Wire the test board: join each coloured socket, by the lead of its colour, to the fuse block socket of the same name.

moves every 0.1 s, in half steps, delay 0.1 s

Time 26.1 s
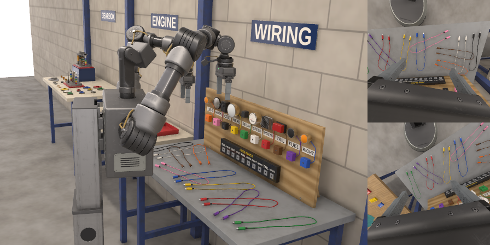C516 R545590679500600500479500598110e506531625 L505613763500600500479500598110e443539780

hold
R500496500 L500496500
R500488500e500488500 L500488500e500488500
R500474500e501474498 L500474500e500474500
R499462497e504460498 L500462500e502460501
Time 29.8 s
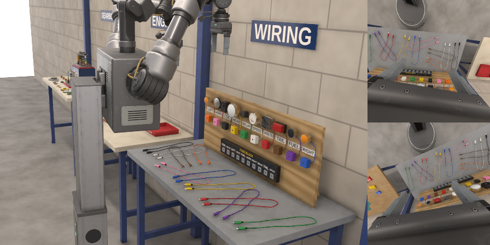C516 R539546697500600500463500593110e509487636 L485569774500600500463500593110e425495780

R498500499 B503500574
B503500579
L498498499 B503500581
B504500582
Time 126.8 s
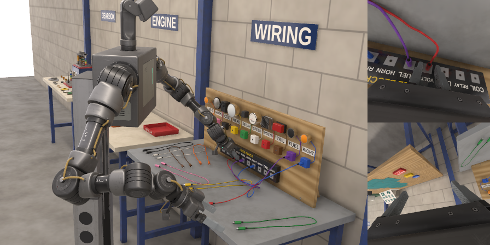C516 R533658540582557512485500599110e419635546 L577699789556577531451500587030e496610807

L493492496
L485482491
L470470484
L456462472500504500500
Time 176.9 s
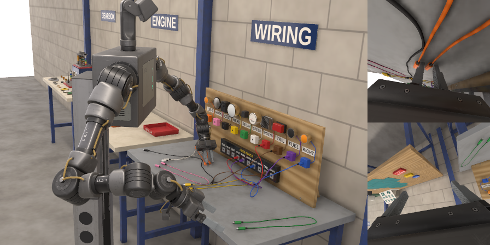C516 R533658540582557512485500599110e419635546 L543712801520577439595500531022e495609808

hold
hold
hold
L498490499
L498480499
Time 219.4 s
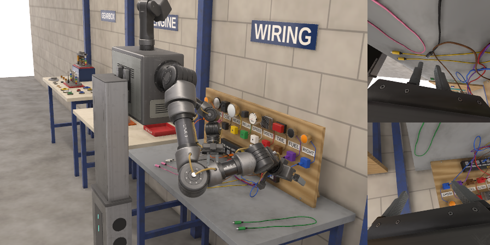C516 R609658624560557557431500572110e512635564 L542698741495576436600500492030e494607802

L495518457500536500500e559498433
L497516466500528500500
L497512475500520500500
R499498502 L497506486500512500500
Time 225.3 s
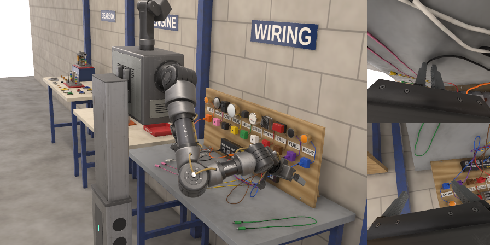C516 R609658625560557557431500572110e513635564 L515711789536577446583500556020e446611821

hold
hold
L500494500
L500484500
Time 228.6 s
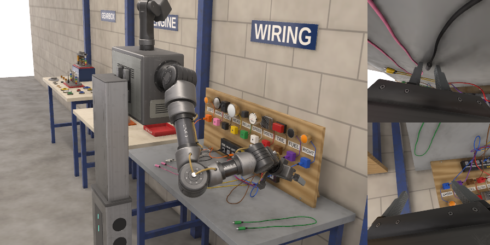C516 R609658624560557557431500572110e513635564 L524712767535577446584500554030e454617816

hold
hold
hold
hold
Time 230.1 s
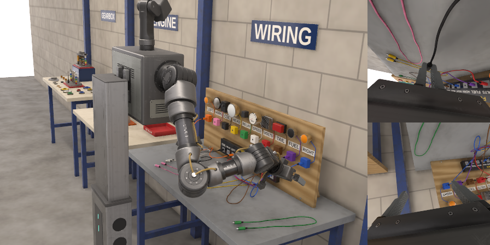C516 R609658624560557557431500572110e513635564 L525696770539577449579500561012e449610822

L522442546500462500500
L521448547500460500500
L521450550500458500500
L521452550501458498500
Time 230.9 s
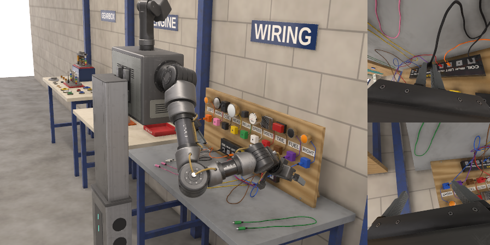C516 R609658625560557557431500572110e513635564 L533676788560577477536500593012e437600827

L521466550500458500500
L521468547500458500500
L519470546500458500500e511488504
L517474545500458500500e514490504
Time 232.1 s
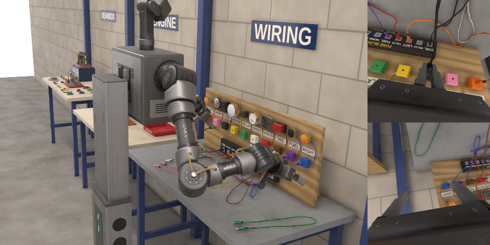C516 R609658624560557557431500572110e512635564 L546664816558577528456500590012e448598827

L540504519
L527504509
L512502503
L504500500
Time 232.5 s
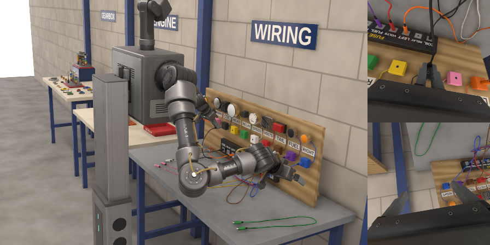C516 R609658625560557557431500572110e512635564 L554665820556577531452500588012e456600825

hold
hold
L502500504
L507498509
L510494515499500502500
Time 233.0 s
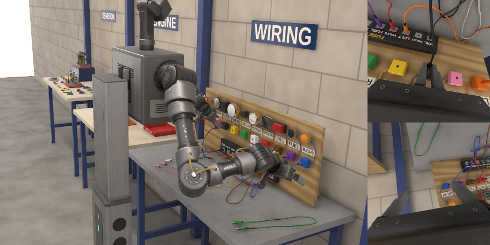C516 R609658625560557557431500572110e513635564 L554665820556577531452500588012e456600825

L513494517e516488500
L517494515
L520498514
L519498511
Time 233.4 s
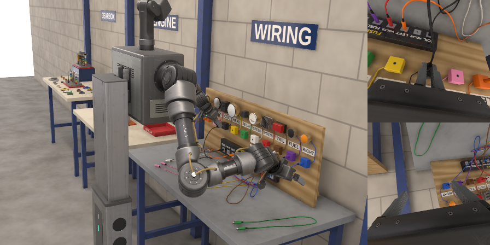C516 R609658625560557557431500572110e513635564 L557664823556577530452500588012e459598825

L523498512
L523498512
L522498511
L518496509
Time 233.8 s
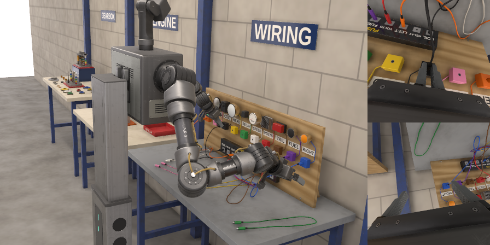C516 R608657624560556557431500572110e513635564 L559664824555578530452500588012e461598824

hold
hold
L507498504
L498498499
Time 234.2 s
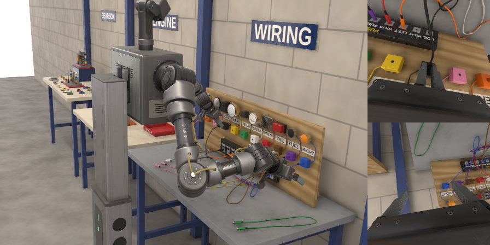C516 R608657624560556557431500572110e513635564 L559664824554578530452500588012e462598824

L497498498
hold
L499498497
hold
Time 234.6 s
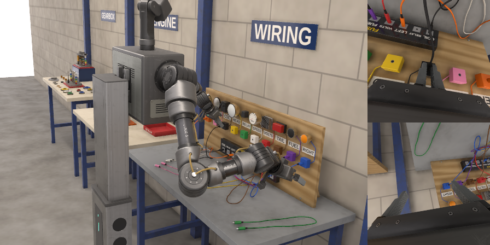C516 R609658625560557557431500572110e513635564 L559664824555577530452500588012e460598825

R500500500
L498498499500500500518
hold
L499498497
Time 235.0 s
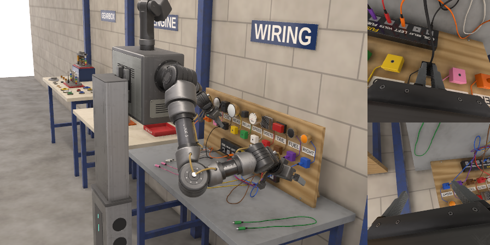C516 R609658625560557557431500572110e513635564 L559664824555578530452500588020e460598825

hold
hold
R500500500
L498498499
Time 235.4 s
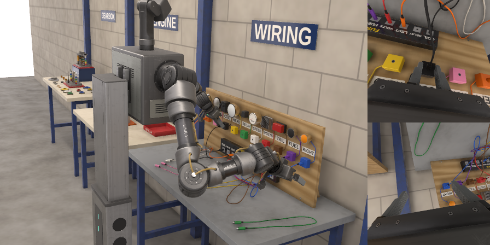C516 R609658625560557557431500572110e513635564 L559664824555577531452500588030e460598825

L493492496
L480480490
L466468482
L443462478500502500500
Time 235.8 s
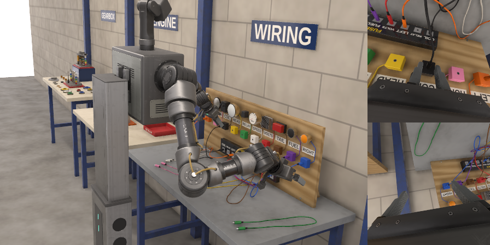C516 R609658625560557557431500572110e512635564 L556661822555577530452500588030e459598825

L424462475501504498500e441472521
L405476480501506498500
L393492492501508498500
L389510503501510498500
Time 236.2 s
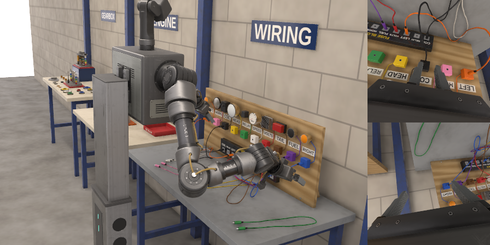C516 R609658624560557557431500572110e512635564 L541655818557577529454500589030e448593829

L389524515502512497500
L388536519501514494500
L392542521501514494500
L395546519501514494500
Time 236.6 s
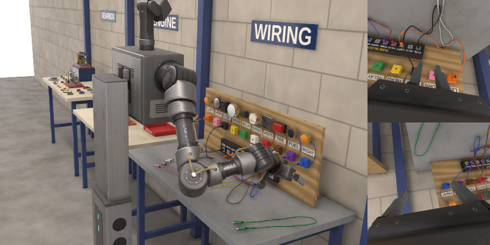C516 R609658625560557557431500572110e513635564 L519661821561575525462500592030e423589830

L395550516503514495500
L395554516503512495500
L397558516503512495500
L407558515500510496500
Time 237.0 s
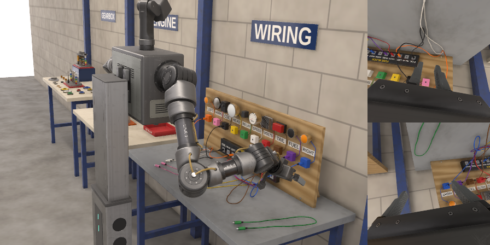C516 R609658624560557557431500572110e513635564 L498670824566573521470500595030e405582827

L416554512500510496500
L437542509500508496500
L455532506
L475518503
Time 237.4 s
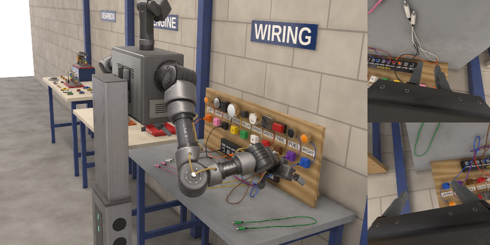C516 R609658625560557557431500572110e513635564 L483680827569571517476500597030e399580825

L490508501500500500500
hold
hold
hold
B498500505
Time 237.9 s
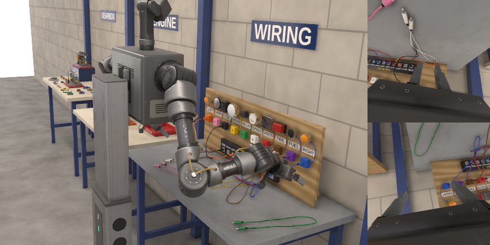C516 R609658625560557557431500572110e513635564 L481682827569570517477500597030e398581824

B496500514
B493500526
R497498501 L496500500 B490500535
R499498502 B487499544
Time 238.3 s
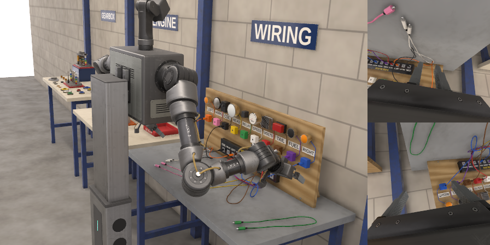C516 R610658632556557560427500568110e515635565 L472682827568571520472500596030e391581821

L494500499 B484499553
L496498500 B482499561
R500500500 B480499567
L498498499 B479499573
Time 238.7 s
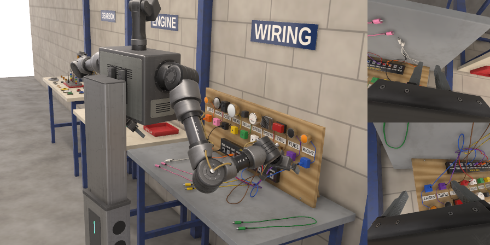C516 R609658654546557568417500556110e526635573 L440682824564571531457500590030e364581807

R499500502 B477498578
L498500499 B476498581
B475498582
B476498580
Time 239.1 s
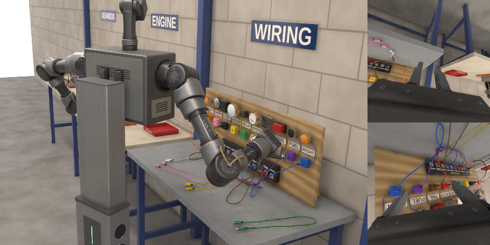C516 R601658685529557577406500535110e539635587 L398682812555571545437500578030e329580778

B476498582
B477498579
B478498575
B479498570
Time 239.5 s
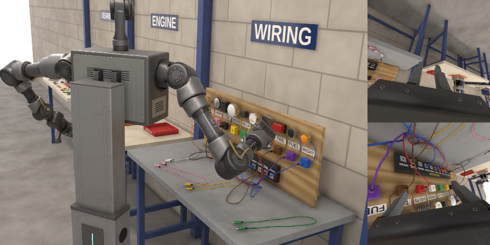C516 R586658714510557582401500512110e549635604 L358682789543570556421500561030e299580740

R501500498 B481499565
B483499557
B485499549
L503500502 B488499541
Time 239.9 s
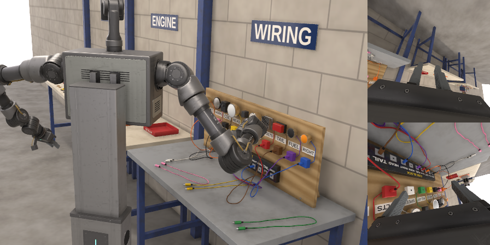C516 R569658733495557582400500494110e553635619 L332682766532570563411500545030e282580705

R503500499 B491499531
B494499521
L502500504 B497499510
R503502499
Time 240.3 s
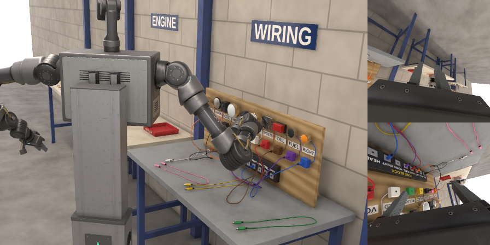C516 R561658740489557582401500486110e555635626 L322682754527570566407500538030e277581686

hold
L502500501
hold
hold
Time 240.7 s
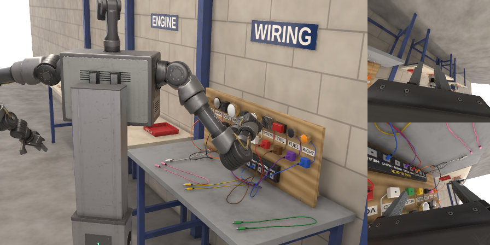C516 R562658740488557582401500486110e555635626 L323682754527571566407500538030e277581686

R490500506500498500460 B500500500
R478502513498494499460
R459504526496490500460
R442508538494486499460
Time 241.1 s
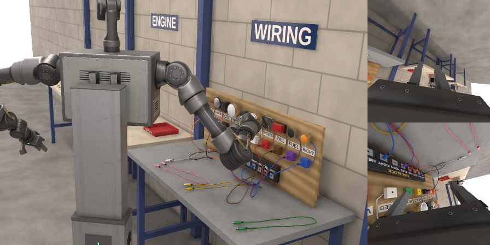C516 R559658742487557581401500483096e555635628 L323682754527570566407500538030e277581686

R424514550494482499460
R411518556492478498460
R405522557492478498470
R404528559492476498500
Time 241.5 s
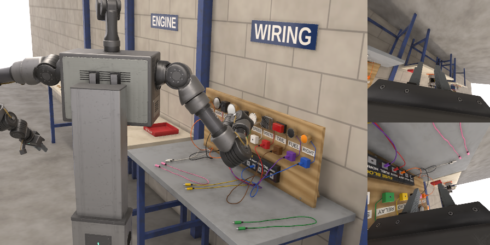C516 R544661752478561576404501471039e556637638 L323682754527570566407500538030e277581686

R405534557492478498500
R407538558490478497500e469522591
R408540557490478497500e461522589
R411542556493478496500
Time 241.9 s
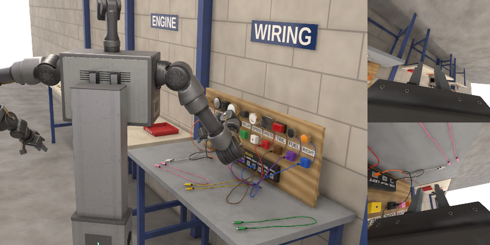C516 R525668763468566568410500457030e552641655 L323682754527571566407500538030e277581686

R412548554493478496500
R414550554493478496500
R415552552493480496500
R415556552493480496500
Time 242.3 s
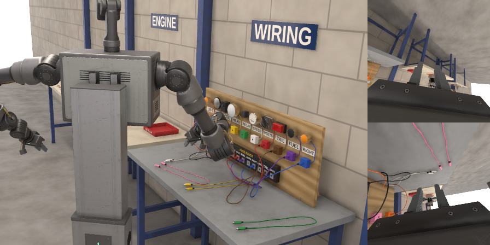C516 R508677774460570560417500444030e544644672 L323682754527571566407500538030e277581686

R416560550493480496500
R418560551493480496500
R419562550496482495500
R423560547496482495500
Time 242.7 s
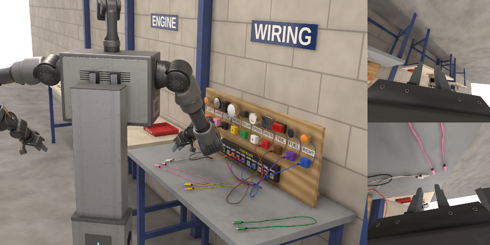C516 R492689784454573550426500433030e534644686 L323682754527571566407500538030e277581686

R433556542496484495500
R443548536496486495500
R461536523498492496500
R475522515499494497500
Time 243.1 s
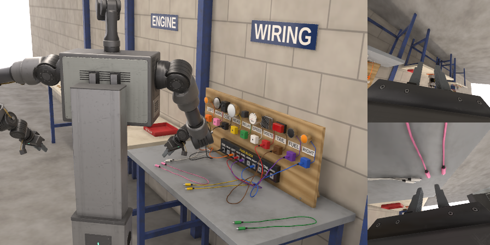C516 R479700793452576543433500426030e524641700 L323682754527571566407500538030e277581686

R491510507
hold
hold
hold
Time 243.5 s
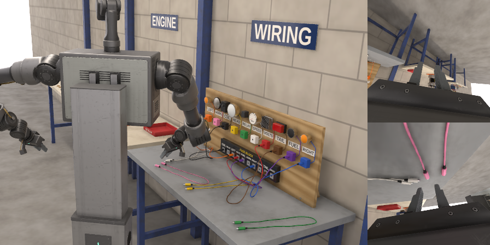C516 R477702794452577542435500424030e521639704 L323682754527570566407500538030e277581686

R500506500
R500516500
R500528500
R502536501499500502500
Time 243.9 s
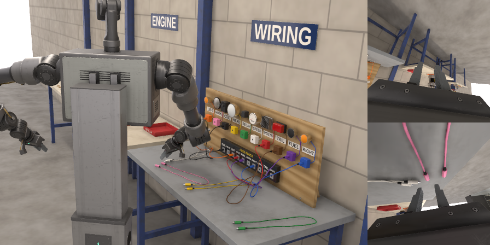C516 R477704794452577542435500424030e520639704 L323682754527570566407500538030e277581686

R500538500
R500534500
R499524497
R500514500
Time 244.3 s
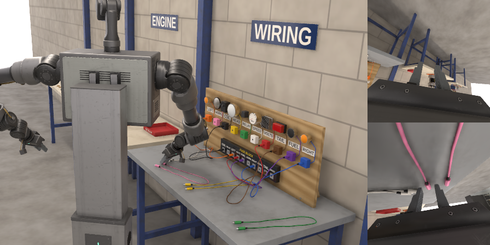C516 R477711794451576542435499424030e518638706 L323682754527571566407500538030e277581686

R502506501
hold
hold
R501500498
hold
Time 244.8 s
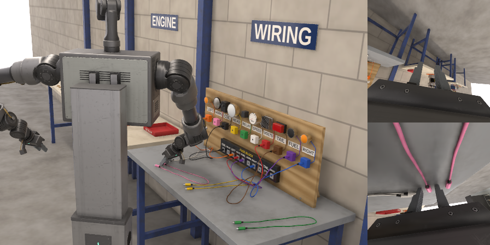C516 R477712794451576542435499424030e518638707 L323682754527570566407500538030e277581686

hold
R500500500500500500470
hold
hold
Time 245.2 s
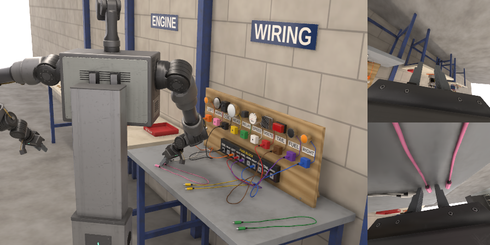C516 R477712794451576542435499424030e518638706 L323682754527570566407500538030e277581686

hold
hold
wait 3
R500490500
R500480500
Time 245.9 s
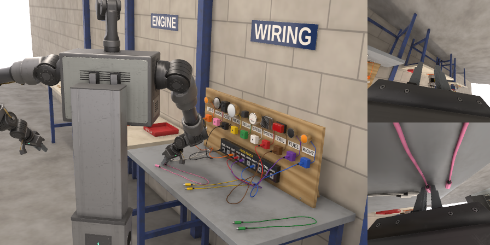C516 R477712794451576542435499424012e518638706 L323682754527570566407500538030e277581686

R505466499500502500500
R510456494500508500500
R523448488500516500500
R535450481500522500500
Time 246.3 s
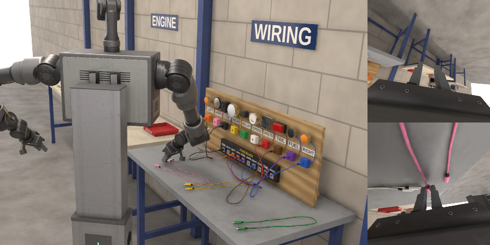C516 R477706794452577543433500426012e520640703 L323682754527571566407500538030e277581686

R548458475500530500500
R557468471500536500500
R560474470500540500500e512532426
R562478470500542500500
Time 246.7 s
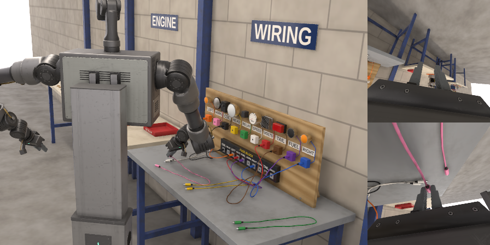C516 R486698789461577551420500440012e525645691 L323682754527570566407500538030e277581686

R560478470500542500500
R562478470500542500500
R562478470500542500500
R564480471500542500500
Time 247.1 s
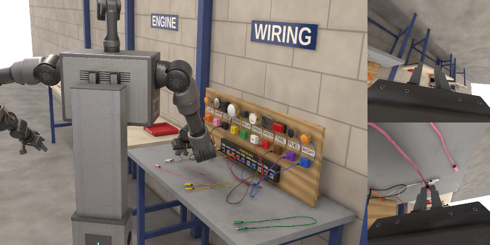C516 R498693783477577560406500465012e527650678 L323682754527570566407500538030e277581686

R562482470500542500500
R562482470501542498500
R561482469501540498500
R562482470500540500500
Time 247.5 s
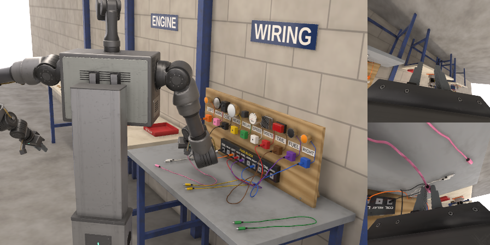C516 R510689777495577564400499493012e528652668 L323682754527570566407500538030e277581686

R563484468500542500500
R563484468500544500500
R563486468500542500500
R562486470500542500500
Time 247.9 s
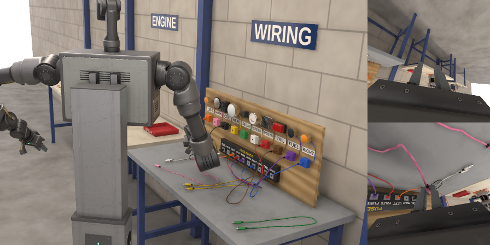C516 R523686771513577563402499520012e530652661 L323682754527570566407500538030e277581686

R562488470499542497500
R562488470499542497500
R565488469500542500500
R565490469500542500500
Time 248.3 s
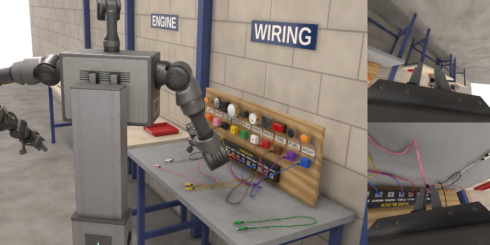C516 R534684765530577556412500547012e540648660 L323682754527570566407500538030e277581686

R563492468500542500500
R563492468500542500500
R562494470500542500500
R563498472498540499500
